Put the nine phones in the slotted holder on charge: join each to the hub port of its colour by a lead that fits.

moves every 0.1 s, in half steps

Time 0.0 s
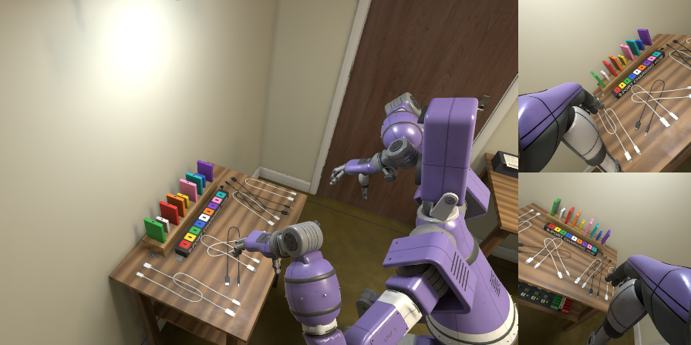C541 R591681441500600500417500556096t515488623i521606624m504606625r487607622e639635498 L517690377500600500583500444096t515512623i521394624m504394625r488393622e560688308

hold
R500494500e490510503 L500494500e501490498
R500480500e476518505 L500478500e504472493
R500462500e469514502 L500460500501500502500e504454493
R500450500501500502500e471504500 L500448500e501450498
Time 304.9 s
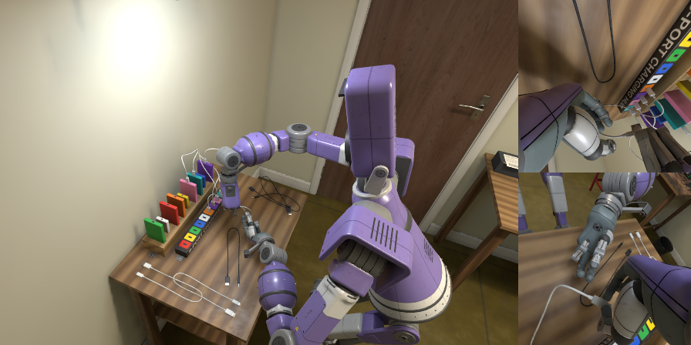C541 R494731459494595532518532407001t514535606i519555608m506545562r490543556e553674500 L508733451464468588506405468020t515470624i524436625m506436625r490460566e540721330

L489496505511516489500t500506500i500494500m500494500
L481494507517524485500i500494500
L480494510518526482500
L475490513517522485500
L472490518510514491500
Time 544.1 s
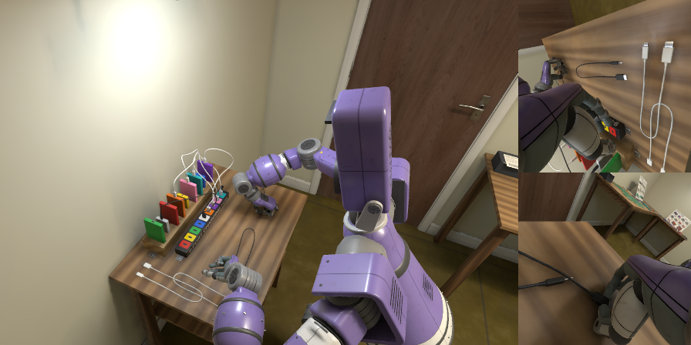C541 R530763480504600500600496500004t518533606i519560608m506544567r490540559e566683489 L481726388417547529448451430020t515471625i524436625m506436625r490460566e507684286

R502502501t501513493i502485492m500500497
R502486501500502500500m500500497r500501498
R501468502500506500500t501514493i501485491m500501498r500501498
R498456501499512502500m500501498
R496454501495524505500r500501499
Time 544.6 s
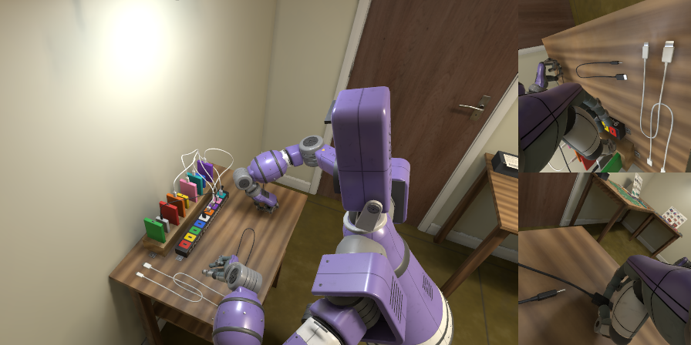C541 R530756480503600499600497495004t518533607i518559608m506545563r490542556e567681491 L481726388417547529448451430020t515471625i524436625m506436625r490460566e507684286

R497450503492538508500
R495446504490550509500
R495442504489556511500
R495440504489558511500
R495438504489560511500e554470522
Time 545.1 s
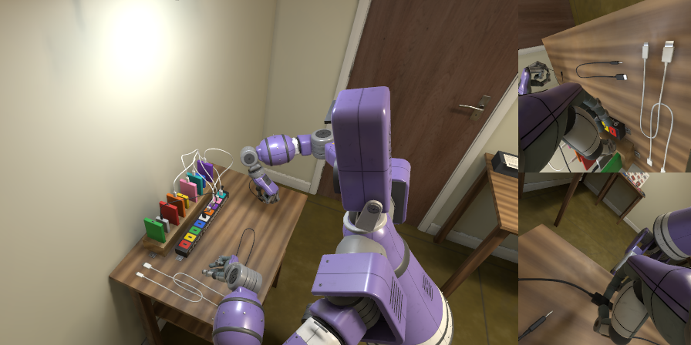C541 R528742481491599492587504451005t518533607i518559608m506545563r490543556e577676496 L481726388417547529448451430020t515471625i524436625m506436625r490460566e507684286

R495440504489560511500
R495438504487560512500
R497438503487560512500
R496438501487560512500
R496438501489560511500
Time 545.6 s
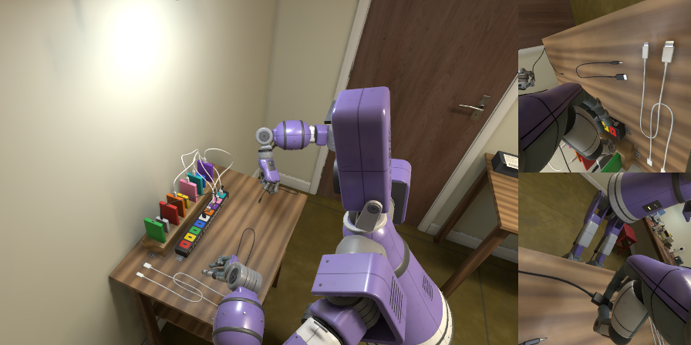C541 R526726481476597491549504413005t518533607i518559608m506545563r490543556e592670500 L481726388417547529448451430020t515471625i524436625m506436625r490460566e507684286

R494436502489560513500
R494424502486558516500
R496408501484552523500
R496392499485540529500
R498384499487526535500
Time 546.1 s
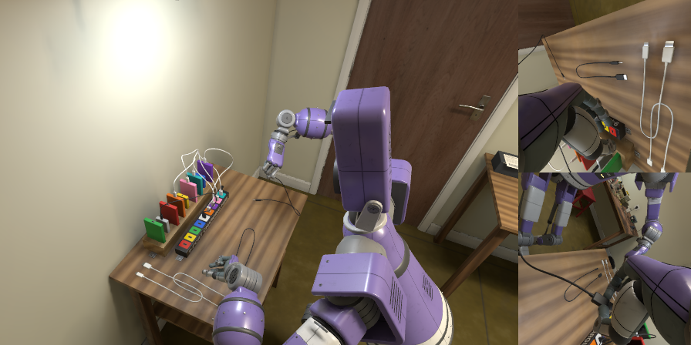C541 R524703481455589494507498400005t518533607i518559608m506545563r490543556e611664501 L481726388417547529448451430020t515471625i524436625m506436625r490460566e507684286

R498382499490510538500
R499382498492498540500
R499382498495490541500
R499382498495486543500
R499380498497484542500
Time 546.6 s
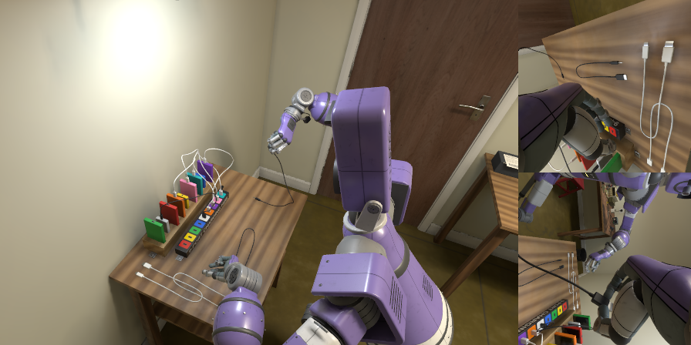C541 R523672481427567487513495401005t518533607i518559608m506545563r490543556e620660499 L481726388417547529448451430020t515471625i524436625m506436625r490460566e507684286

R499384496496482538500
R497382497494478537500e476486505 Le500500500
R497384497491472536500
R497380497491466534500
R497382497490460530500
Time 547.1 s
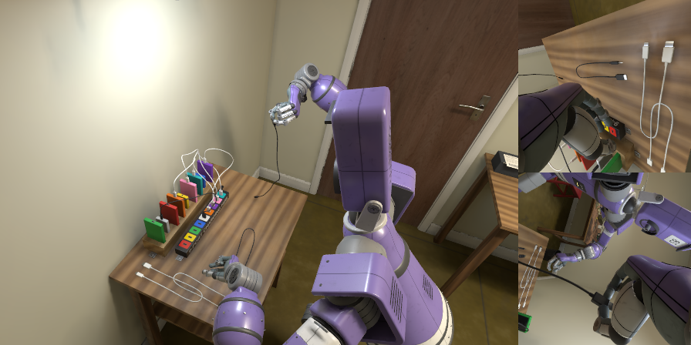C541 R522640479416541464537496407005t518533607i518559608m506545563r490543556e613657501 L481726388417547529448451430020t515471625i524436625m506436625r490460566e507684286

R495386497491456526500
R496392495491452521500
R496408493492456517500
R496430493495466512500
R497458497496478507500
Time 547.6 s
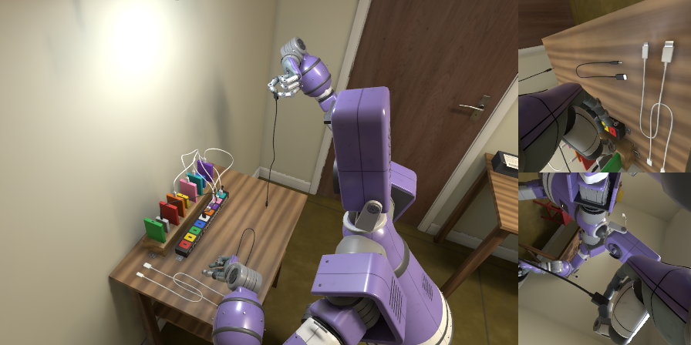C541 R522616477429525434568499427005t518533607i518559608m506545563r490543556e587649499 L481726388417547529448451430020t515471625i524436625m506436625r490460566e507684286

hold
hold
hold
hold
hold
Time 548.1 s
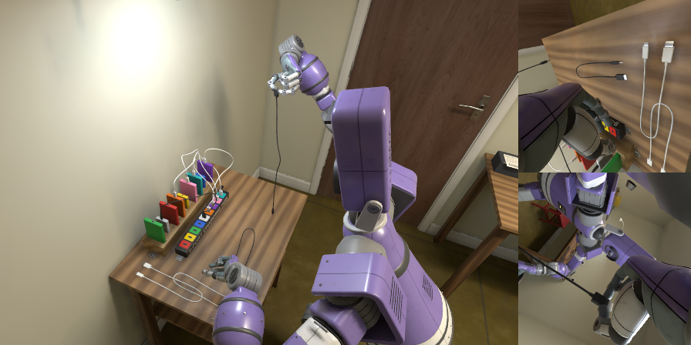C541 R522615477431524432570499428005t518533607i518559608m506545563r490543556e583647498 L481726388417547529448451430020t515471625i524436625m506436625r490460566e507684286

hold
hold
hold
hold
hold
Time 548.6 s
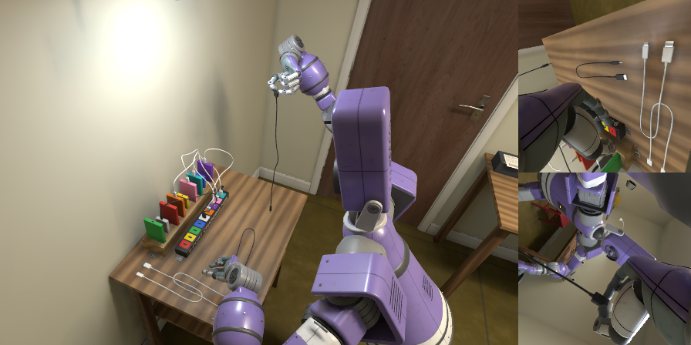C541 R522615477431524432570499428005t518533607i518559608m506545563r490543556e583647498 L481726388417547529448451430020t515471625i524436625m506436625r490460566e507684286

hold
hold
hold
hold
hold
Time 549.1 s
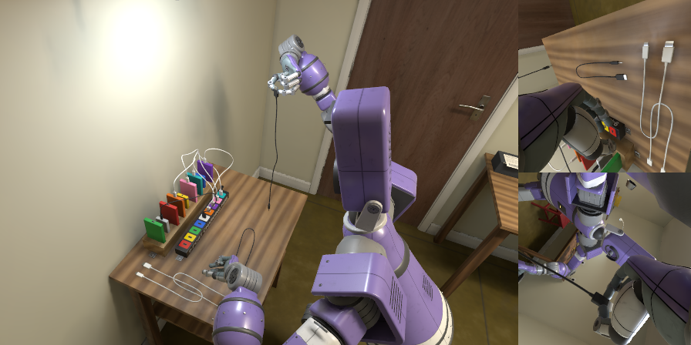C541 R522615477431524432570499428005t518533607i518559608m506545563r490543556e583647498 L481726388417547529448451430020t515471625i524436625m506436625r490460566e507684286

hold
hold
hold
hold
hold
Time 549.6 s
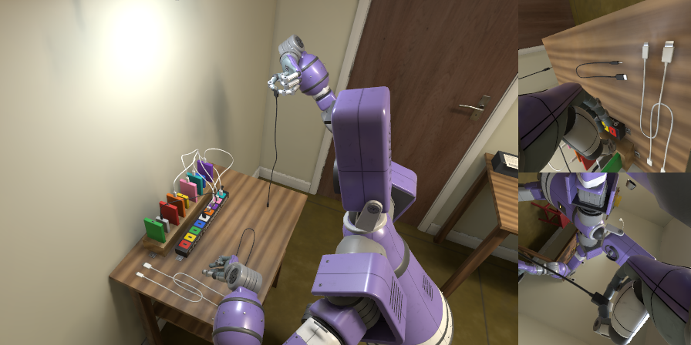C541 R522615477431524432570499428005t518533607i518559608m506545563r490543556e583647498 L481726388417547529448451430020t515471625i524436625m506436625r490460566e507684286

hold
hold
hold
hold
hold
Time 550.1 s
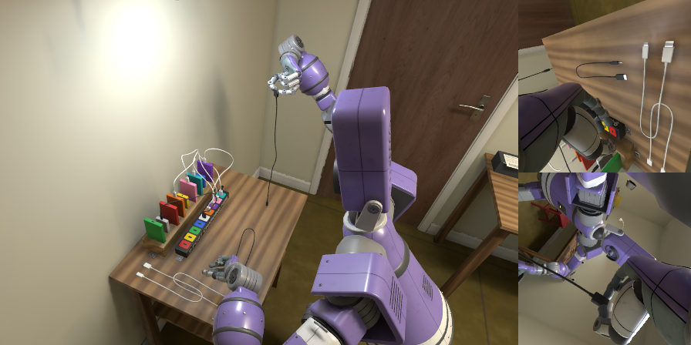C541 R522615477431524432570499428005t518533607i518559608m506545563r490543556e583647498 L481726388417547529448451430020t515471625i524436625m506436625r490460566e507684286

Rt500514491
hold
hold
hold
hold
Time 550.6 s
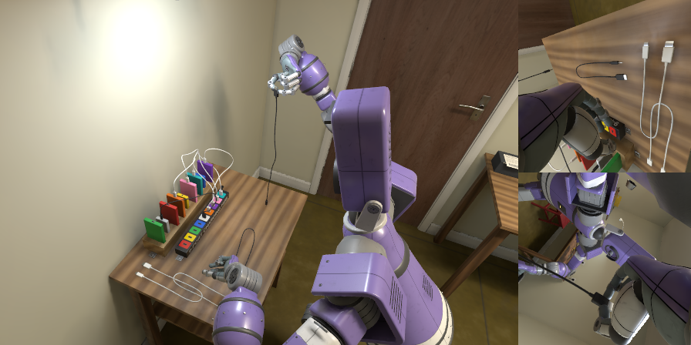C541 R522615477431524432570499428004t518533606i518559608m506545563r490543556e583647498 L481726388417547529448451430020t515471625i524436625m506436625r490460566e507684286

hold
hold
hold
hold
hold
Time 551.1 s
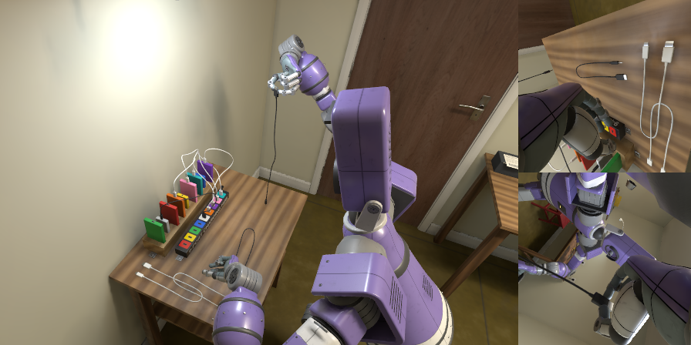C541 R522615477431524432570499428004t518533606i518559608m506545563r490543556e583647498 L481726388417547529448451430020t515471625i524436625m506436625r490460566e507684286

hold
hold
hold
R497520497502500499500e495520504
R493542491503500497500e502538508
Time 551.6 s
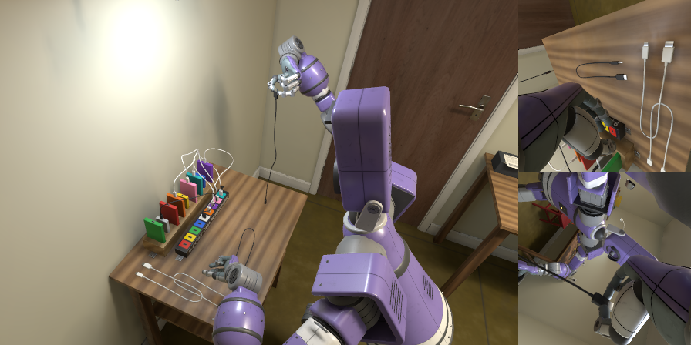C541 R522618476431525432570499428004t518533606i518559608m506545563r490543556e583649498 L481726388417547529448451430020t515471625i524436625m506436625r490460566e507684286

R492562486503500497500
R493570481505500496500
R490574472507500494500
R487576460506500492500
R484576450508500492500e522530504
